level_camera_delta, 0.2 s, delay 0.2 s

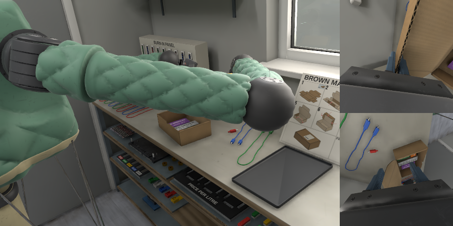R 153 516 1180, -35 85 38, -88 -17 -43, 70. L 89 487 1450, 68 65 33, -59 76 -28, 8. Base. Camera 699, -6 41 91, 99 13 0

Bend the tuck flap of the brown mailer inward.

R501500500500500500500 L498495499499500503501 B500500500
